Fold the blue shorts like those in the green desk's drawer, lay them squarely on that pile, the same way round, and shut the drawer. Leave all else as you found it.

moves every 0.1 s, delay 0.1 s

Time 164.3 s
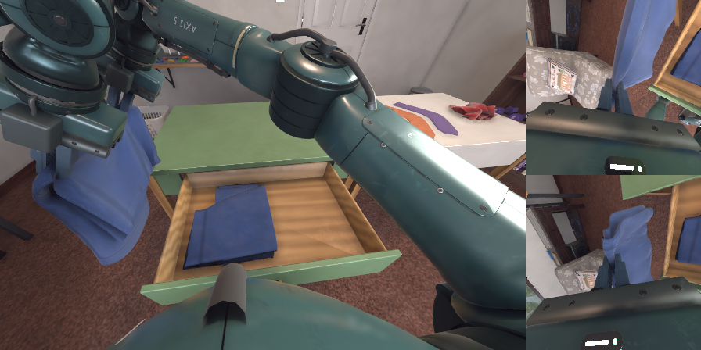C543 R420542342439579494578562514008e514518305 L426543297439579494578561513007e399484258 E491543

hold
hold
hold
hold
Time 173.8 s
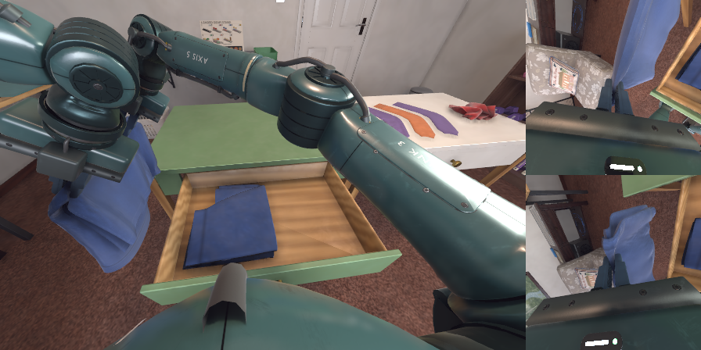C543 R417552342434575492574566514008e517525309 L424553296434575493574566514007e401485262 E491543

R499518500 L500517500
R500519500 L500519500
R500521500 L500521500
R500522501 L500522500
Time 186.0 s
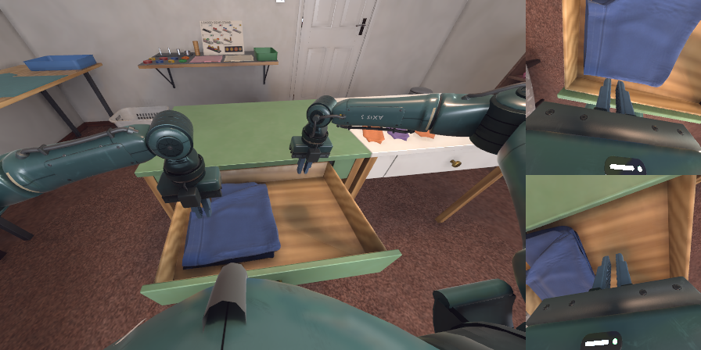C543 R534599361494599510600506507011e594530310 L462592312501600500599499515010e394547287 E491543

R518492493501502498496 L453500495499500501497
R517493493501502498500 L455500495
R516494492501502498495 L457500496500500500495
R516495492501502498500 L459500496
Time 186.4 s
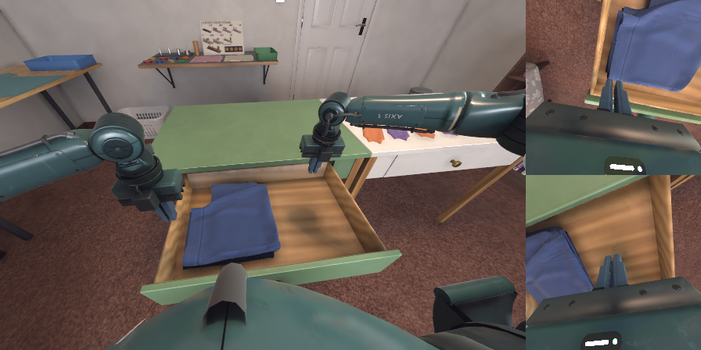C543 R541596358497599512600503504000e600528306 L443592310501600500599499515001e380546273 E491543

R515496492 L461500496
R514497493501501499500 L464501496
R512497494501501498500 L469500497
R507498496 L481500499
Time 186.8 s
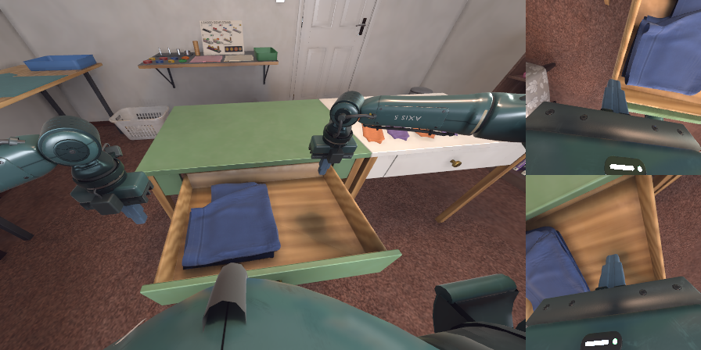C543 R547594354499599514600501502000e606528302 L427592308501600500599499515000e372546259 E491543

R503500498
hold
hold
hold
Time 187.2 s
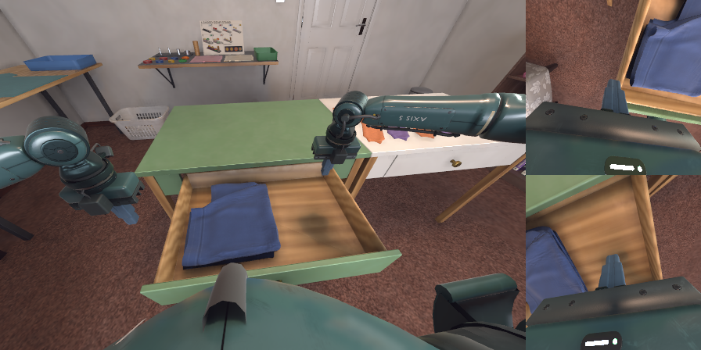C543 R549594354500599514600500501000e607527301 L424592308501600500599499515000e371545255 E491543

hold
R500500501
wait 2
R501500500
hold
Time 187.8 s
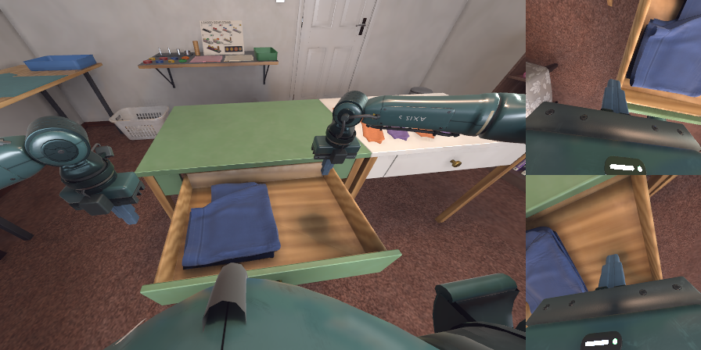C543 R549594354500599514600500501000e607527301 L424592308501600500599499515000e371545255 E491543

hold
R496501488497501500500
R492502476495501500500
R490504469494500500500
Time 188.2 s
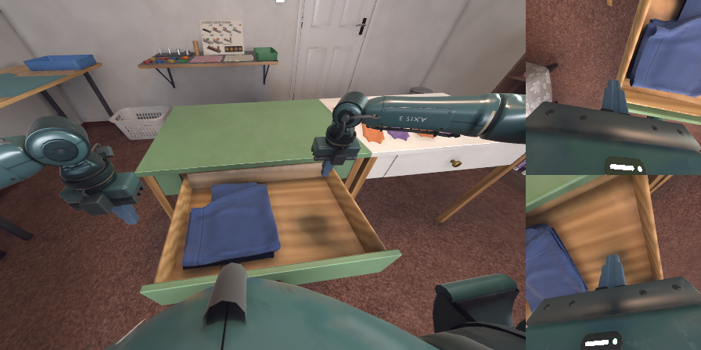C543 R548594351500599511600500501000e607527301 L424592308501600500599499515000e371545255 E491543

R490505466493500500500e502499498
R490506463491500500500e501499499
R489506461491500500500e501498499
R490507458491500500500
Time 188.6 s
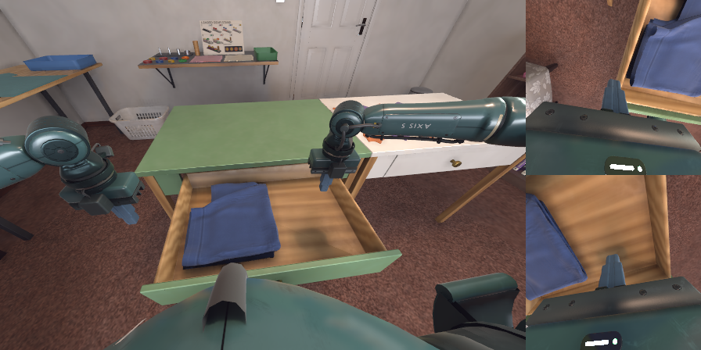C543 R544596336500600501600500501000e608527300 L424592308501600500599499515000e371545255 E491543

R490507456490500501500
R490508455489500501500
R490508455490500500500
R491509454490500500500e499504502
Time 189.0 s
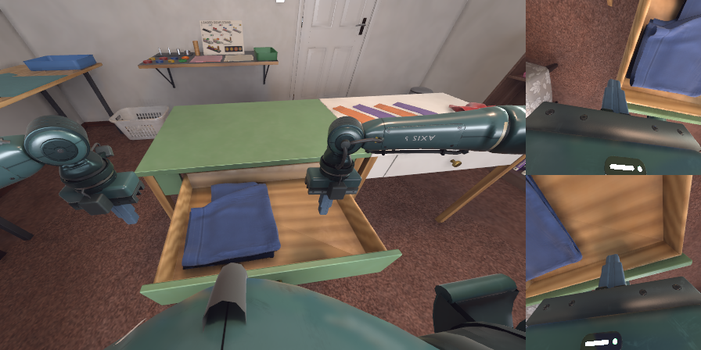C543 R539600317500599487600500501000e608528300 L424592308501600500599499515000e371545255 E491543

R492509454491500500500e499503502
R494511454491500500500e499505502
R495511456491500500500e497507503
R497511457493500500500e499507502
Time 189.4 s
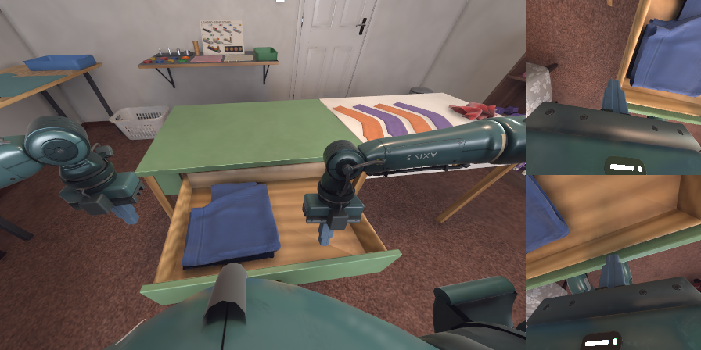C543 R536604298500597474600500501000e608530301 L424592308501600500599499515000e371545255 E491543

R498512459
R500515467
R500518478
R501524488499500500500
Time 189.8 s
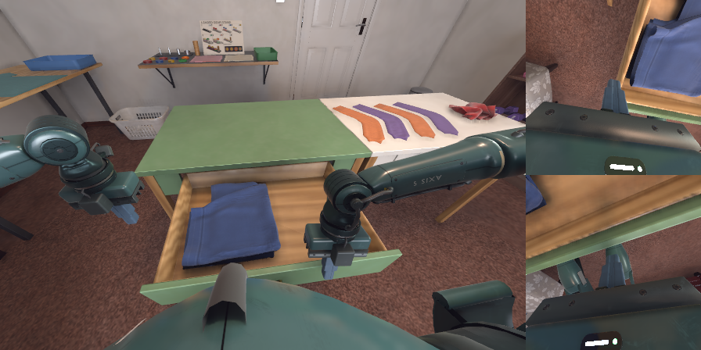C543 R536609283500595470600500501000e607533302 L424592308501600500599499515000e371545255 E491543

R501527494
R501519498
hold
R500500500
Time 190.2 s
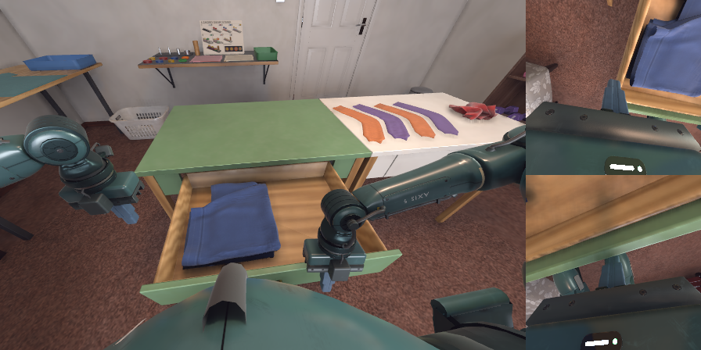C543 R536618280500595469600500501000e606539303 L424592308501600500599499515000e371545255 E491543

hold
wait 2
R499500504501500500500
R499501508503500500500
R499501511504500500500
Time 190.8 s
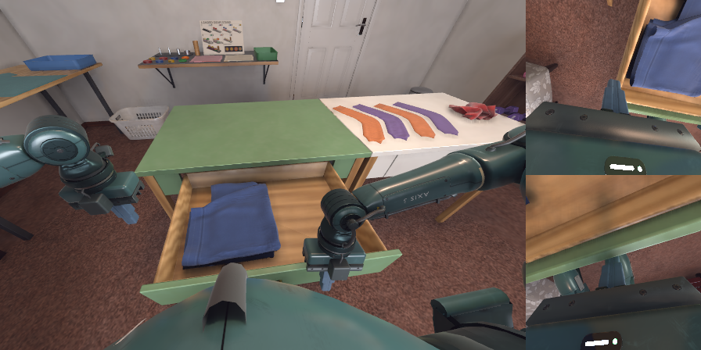C543 R536618281500595470600500501000e606539303 L424592308501600500599499515000e371545255 E491543

R499500511503500500500
R498500511503499501500e499495501
R498501513504499501500 Le500496500
R497501518506500500500 L500500500
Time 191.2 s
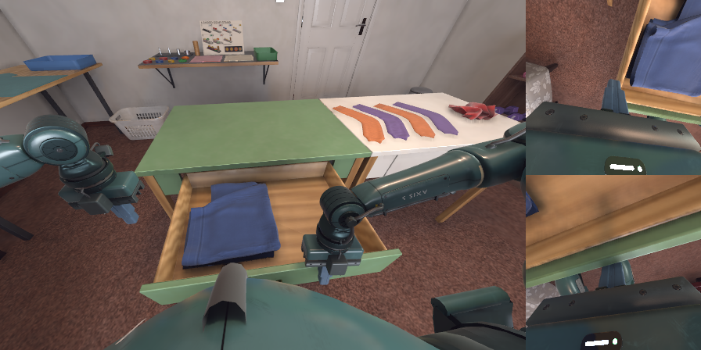C543 R536618285500597474600500502000e605538304 L424591308501600500599499515000e371545255 E491543

R497501520506500500500
R497501520505500500500
R497501521505500500500
R497501522506500500500
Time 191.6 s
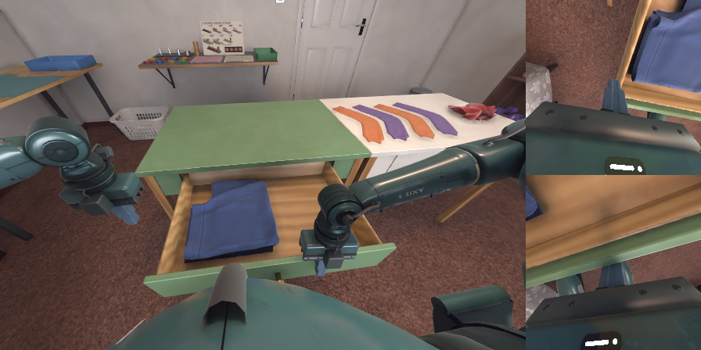C543 R535619290500598480600500503000e604537305 L424592308501600500599499515000e370545255 E491543

R497501522506500501500
R497501522506500501500
R497501522506500500500
R497500522506500500500
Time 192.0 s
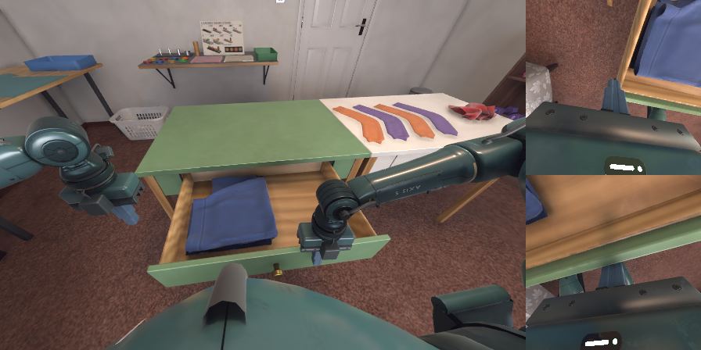C543 R534619296500599487600501504000e604537305 L424592308501600500599499515000e370545255 E491543

R497500523506501500500
R496501523506501500500
R496501523506500500500
R497501522506500501500
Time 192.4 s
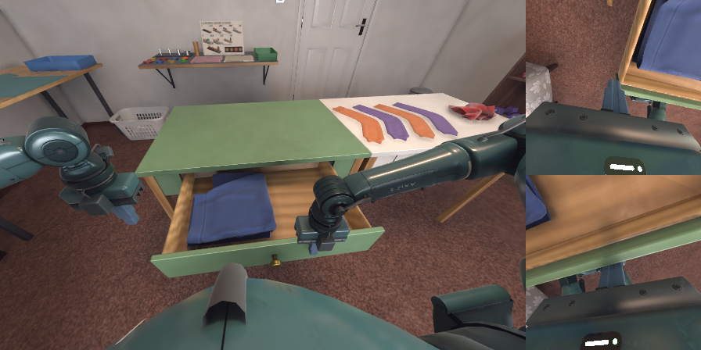C543 R533620303500600495600500505000e603536306 L424592308501600500599499515000e370545255 E491543

R496501523506500501500
R497500523505500500500
R496500523505500500500
R496500523505500500500
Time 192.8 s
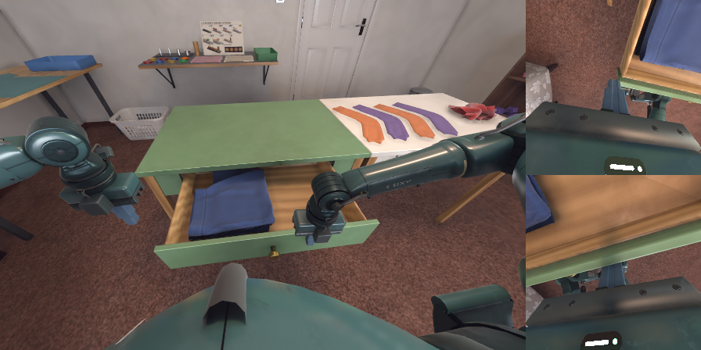C543 R533620310499600501600501506000e602536306 L424592308501600500599499515000e370545255 E491543

R496500522505499500500
R496500522506499500500
R496500522506500501500
R496500522505500501500
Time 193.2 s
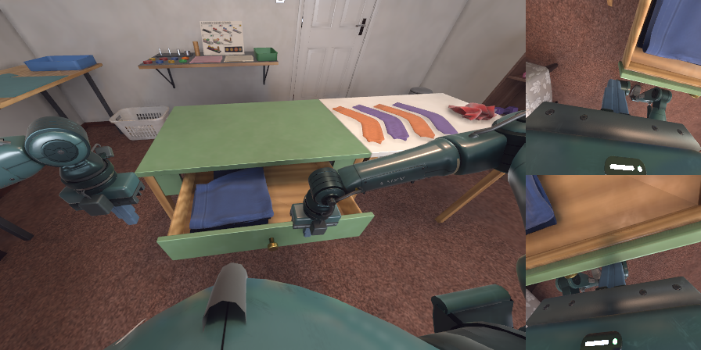C543 R532620316500600507600500507000e601536307 L424592308501600500599499515000e370545255 E491543

R496500522505500501500
R496500521506499501500e495496503
R496501521507499501500
R497500520506499501500
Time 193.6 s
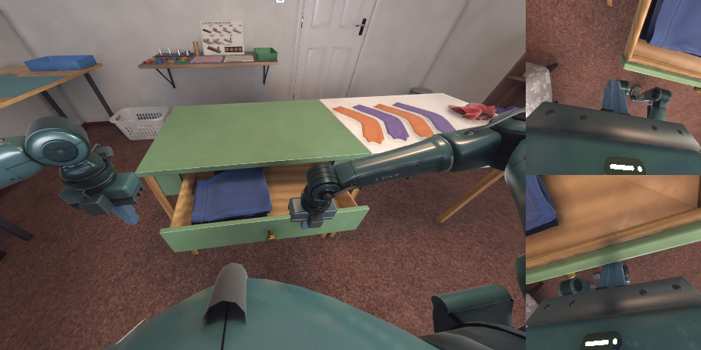C543 R531620322499599512600500508000e600536308 L424592308501600500599499515000e370545255 E491543

R497500520505500501500
R497500520506500501500
R497500519506499501500
R497500518505499501500
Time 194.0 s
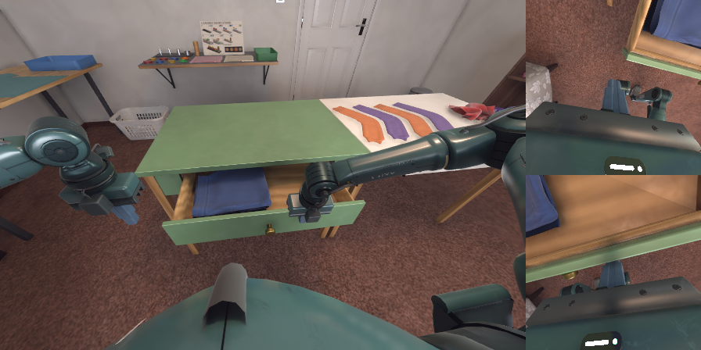C543 R530620328499598518600500508000e599535308 L424592308501600500599499515000e370545255 E491543

R497500518505500501500
R497500518505500501500
R497500516505499501500
hold
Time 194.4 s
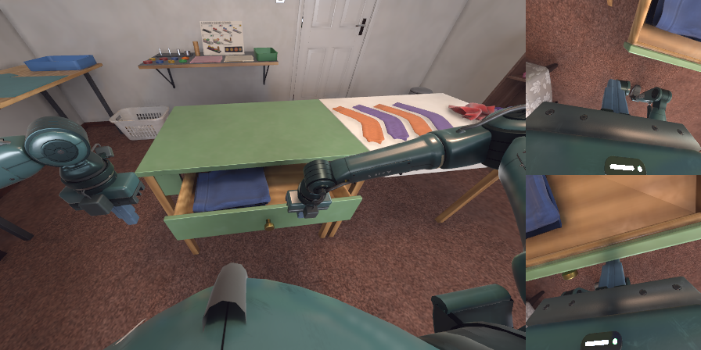C543 R530620332498598521600500509000e598536309 L424592308501600500599499515000e370545255 E491543

hold
hold
R498500510503500501500
R497500514504500501500
R497500517505500501500
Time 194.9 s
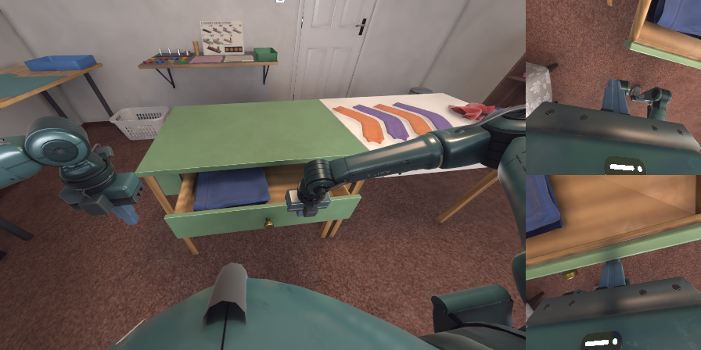C543 R530620334498597523600500510000e598536309 L424592308501600500599499515000e370545255 E491543

R497500517505500501500
R497500518505500501500
R497500518505499501500
R497500518505499501500
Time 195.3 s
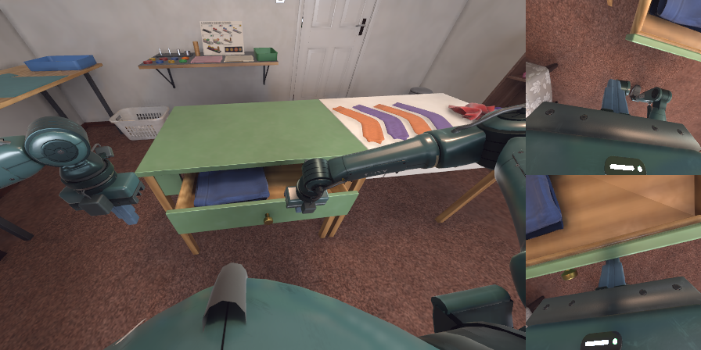C543 R529620338497596527600500510000e597536310 L424592308501600500599499515000e370545255 E491543

R497500519506500501500
R497500520506500501500
R497499520506499501500
R497499520506499501500
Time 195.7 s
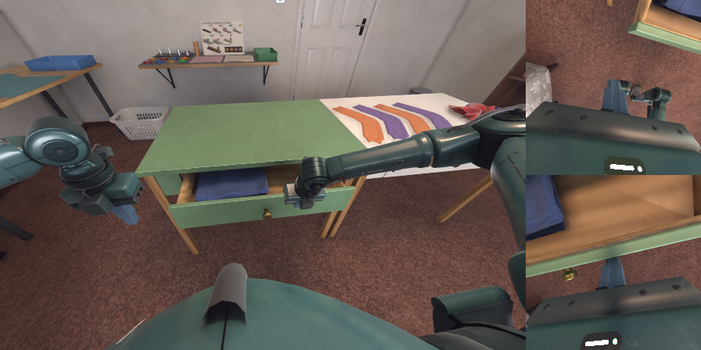C543 R528620343497595532599500510000e596537310 L424592308501600500599499515000e370545255 E491543

R496499521506499501500
R496499521506500501500
R496499522506500501500
R496499522506499501500
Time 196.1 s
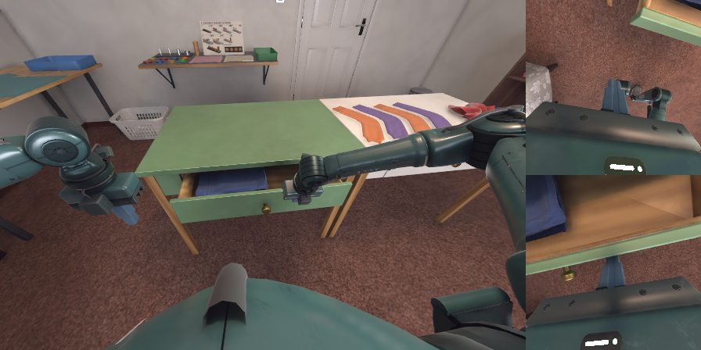C543 R528621349496593537599500511000e595537311 L424592308501600500599499515000e370545255 E491543

R496499522507499501500
R496499521507499501500
R496499521506499501500
R496498522506499502500
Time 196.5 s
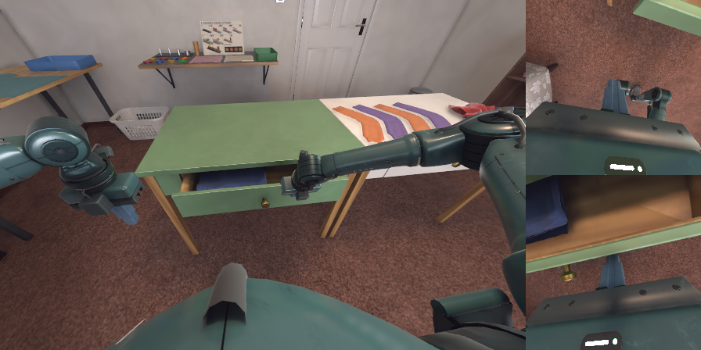C543 R527621355495590543599500512000e593538312 L424592308501600500599499515000e370545255 E491543

R496498522506499502500e494499503
R496498522506499501500e495500503
R496498522506500501500e494502503
R496498521507500501500
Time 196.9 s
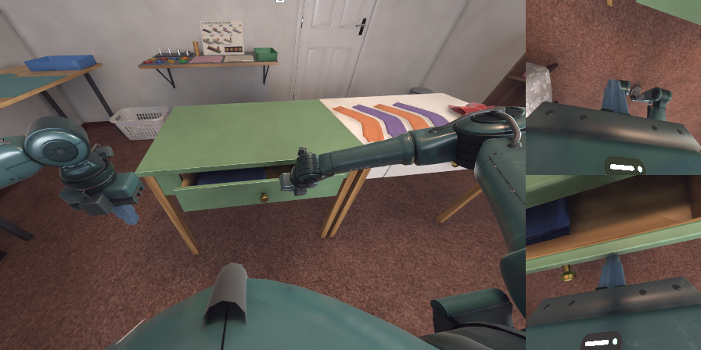C543 R526621362494588548599500513000e592539313 L424592308501600500599499515000e370545255 E491543

R496498521507500501500
R496498521506499501500
R496498521506499501500
R496498520506500501500
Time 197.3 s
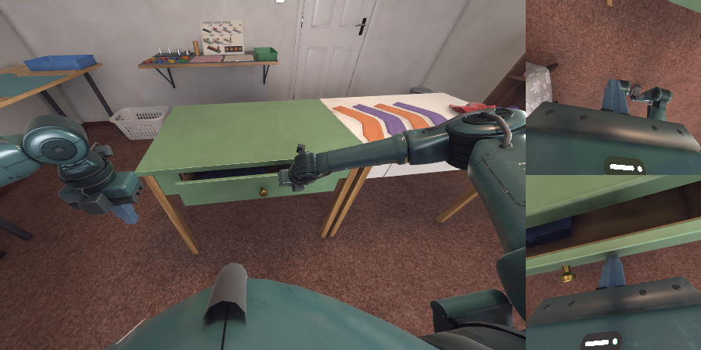C543 R525620368493584553599500513000e590539314 L424591308501600500599499515000e370545255 E491543

R496498519505500501500
R496497519505499501500
R497497518505499501500
R497497518506500501500
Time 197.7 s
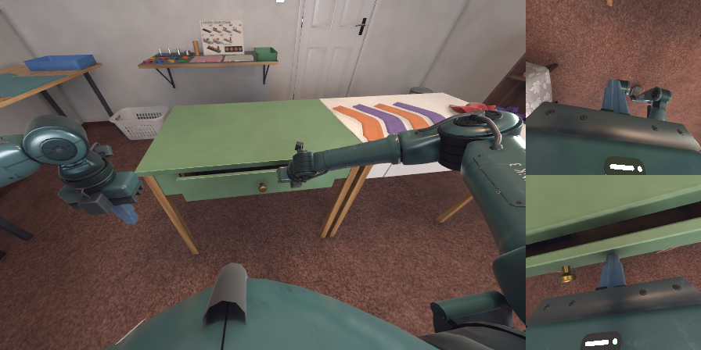C543 R524620374493582557599500513000e588541314 L424591308501600500599499515000e370545255 E491543

R497497518506500501500
R496497518505500501500
R497497517504500501500
R497497515505499501500
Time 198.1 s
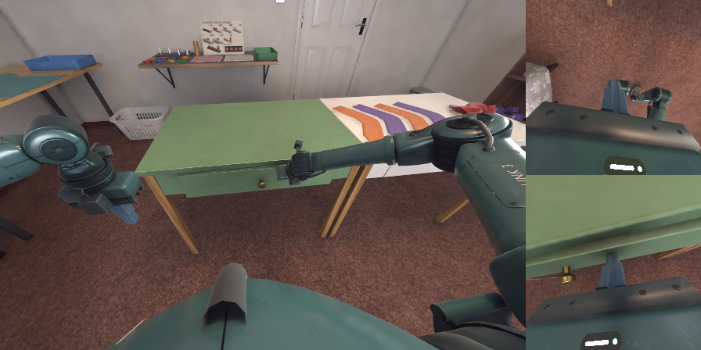C543 R524620379493579561599500512000e587542315 L424591308501600500599499515000e370545255 E491543

R497497514
R497497511503500501500
hold
hold
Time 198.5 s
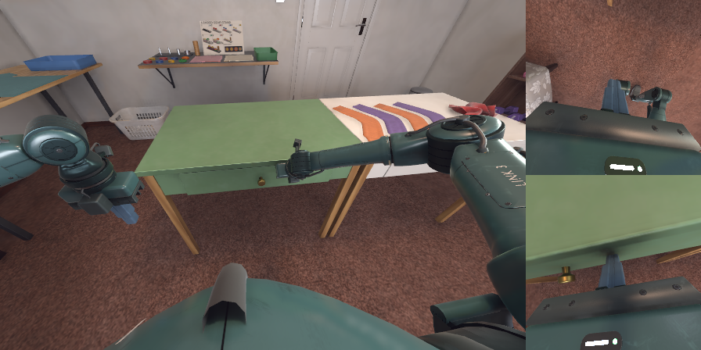C543 R523621382492577563599500513000e586543315 L424591308501600500599499515000e370545255 E491543

hold
R498497507
hold
R498497508
R498497508
R498497508
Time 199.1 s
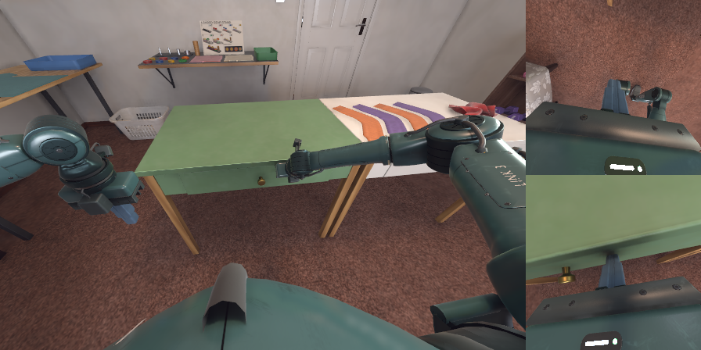C543 R523621382492577564599500512000e585543315 L424591308501600500599499515000e370545255 E491543

R498497508
hold
R497497507
R497497507
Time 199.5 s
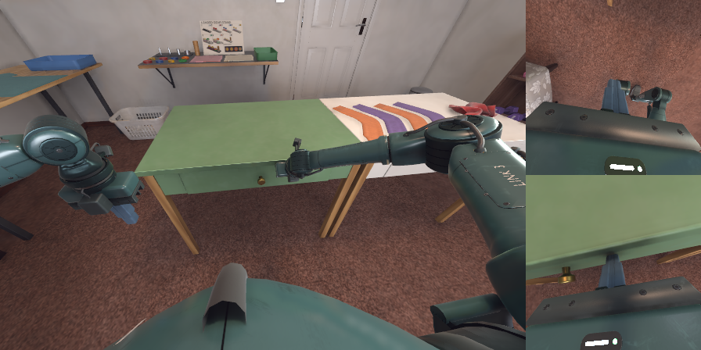C543 R523621383492577564599500512000e585543316 L424591308501600500599499515000e370545255 E491543

R497497508502499501500
hold
R497497507
R497497507
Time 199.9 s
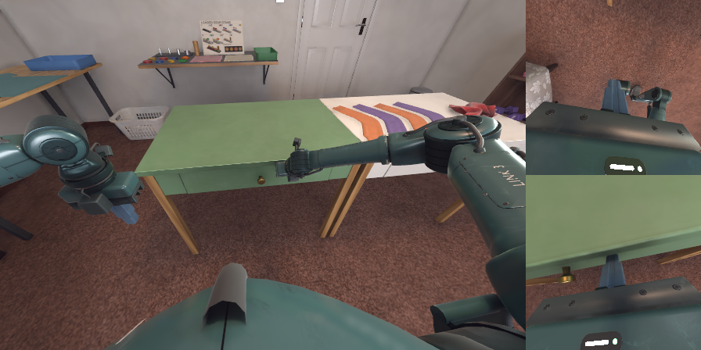C543 R523621384492577564599500513000e585543316 L424591308501600500599499515000e370545255 E491543

R497497508
hold
R497497507
R497497507
R497497508
hold
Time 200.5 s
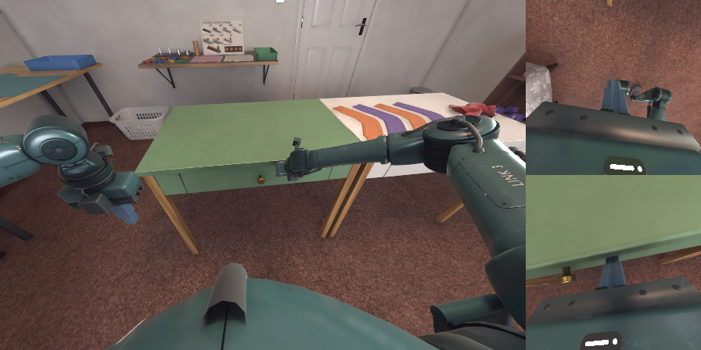C543 R523621384492577564599500513000e584543316 L424591308501600500599499515000e370545255 E491543

R497497509
hold
R500501500500500500500
hold
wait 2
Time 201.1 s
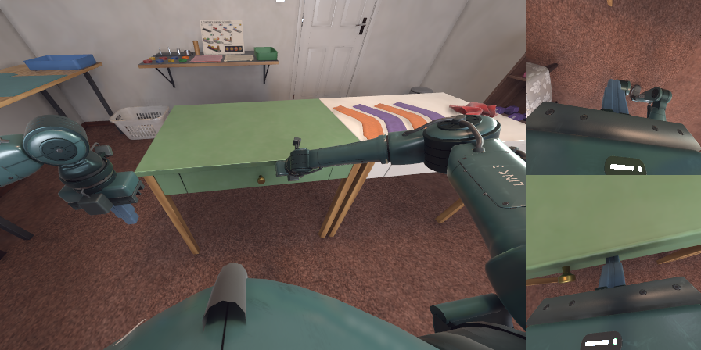C543 R523621384492577563599500512000e585543316 L424591308501600500599499515000e370545255 E491543

R500500501
hold
R500500500500500500510 L500500500500500500510
R502497493499500500500 L500500500500500500509
R504494485497500500518 L500500500500500500516
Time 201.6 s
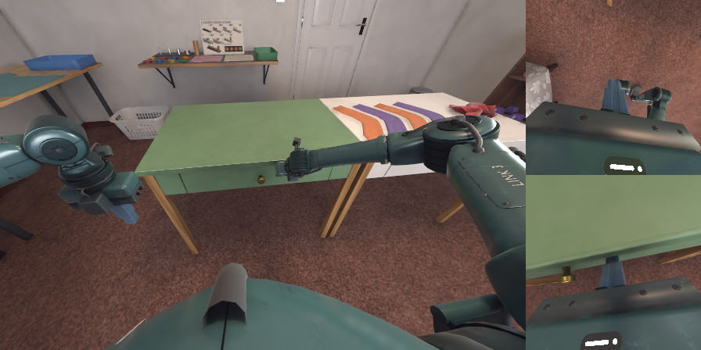C543 R523621384492577563599500513002e585543316 L424591308501600500599499515002e370545255 E491543

R505492480496501499500
R506492477496501499513 L500500500500500500520
R507491475495501499500
R509489475495501499516 L500500500500500500516
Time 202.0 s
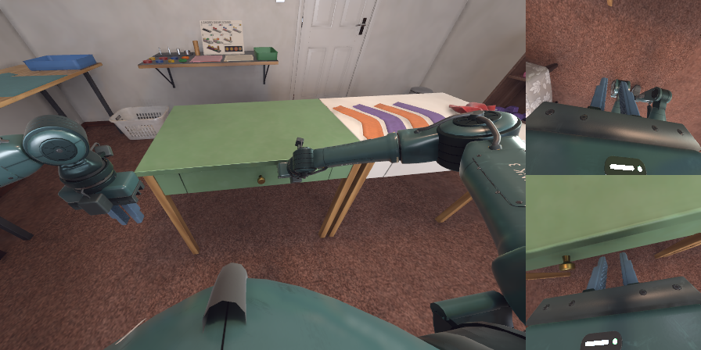C543 R525618376493580560599500512029e589540314 L424591308501600500599499515026e371545255 E491543

R509488474493501499500
R510488473492501500517 L500500500500500500517
R511487473491501500500
R513486473491501499517 L500500500500500500517
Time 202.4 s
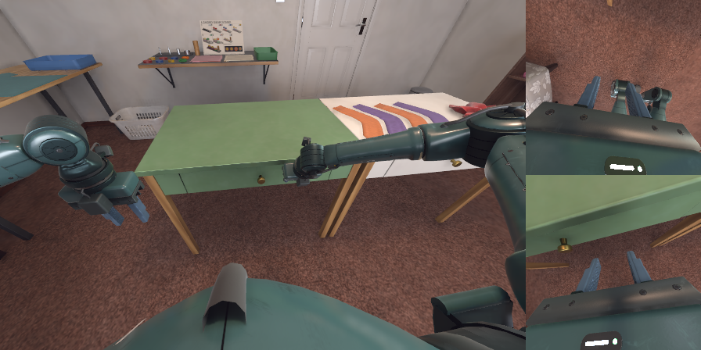C543 R529613365494585552599500511053e595536310 L424591308501600500599499515051e370545255 E491543

R514484474490501499500
R515485474490501499516e514486488 L500500500500500500517
R516485474490501499500
R517484475491501499514 L500500500500500500516
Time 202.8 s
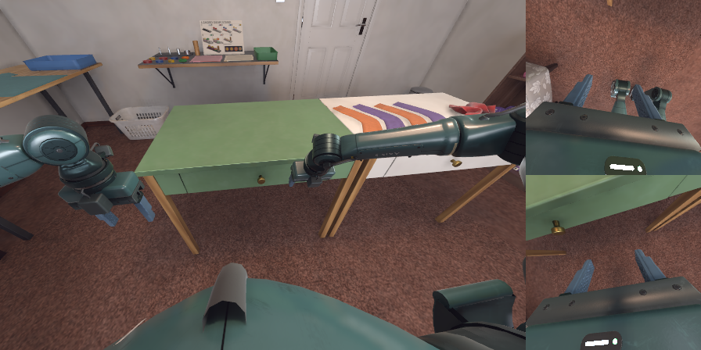C543 R534606354496591540600501509079e602531305 L424591308501600500599499515076e370545255 E491543

R517484478491502499500
R517484479491502499512 L500500500500500500513
R516485481492501499500
R516486482493501499509 L500500500500500500509
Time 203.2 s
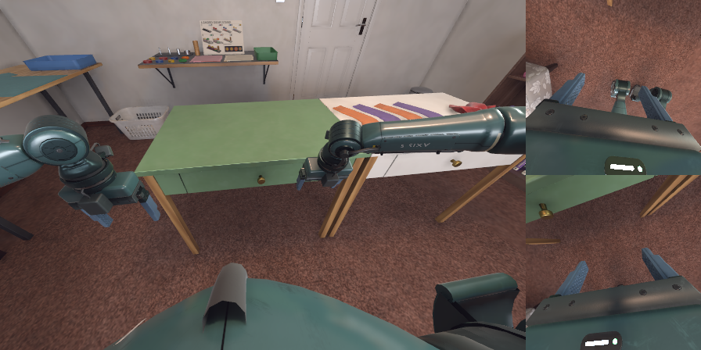C543 R542600344497596528600501507101e609528299 L424592308501600500599499515101e370545255 E491543

R515487484493501499500
R513487487494501499500
R508492492496500499500
R503497497498500500500
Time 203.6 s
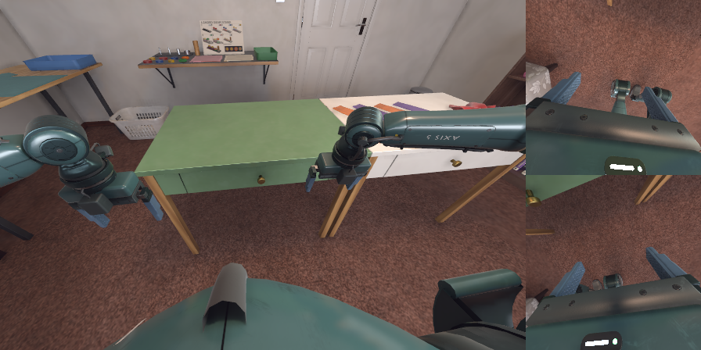C543 R548594337499598519600500506110e614526293 L424592308501600500599499515110e370545255 E491543

hold
R500501500
hold
hold
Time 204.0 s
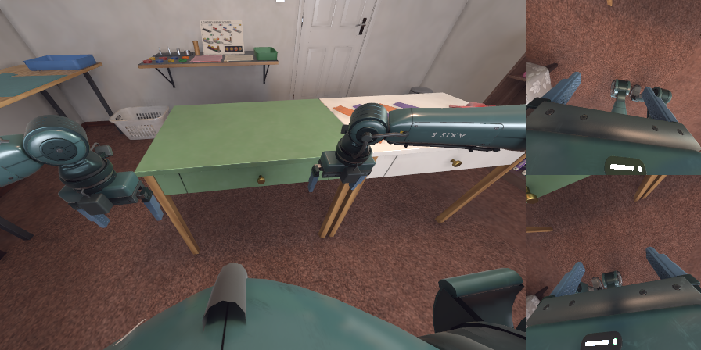C543 R549593336499598517600500506110e615526292 L424592308501600500599499515110e370545255 E491543

hold
hold
hold
hold
